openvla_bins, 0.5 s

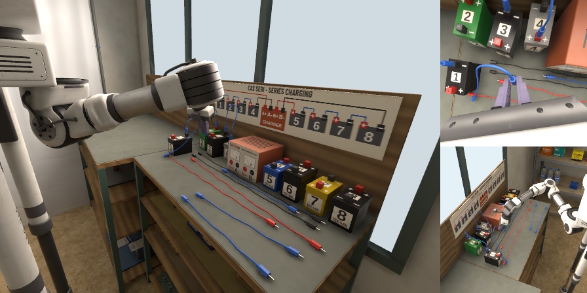R -70 -72 933, 14 78 62, 87 20 -45, 13. Base. Camera 410, 4 -94 -33

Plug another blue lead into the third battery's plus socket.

140 101 170 166 185 115 0 128 128 128
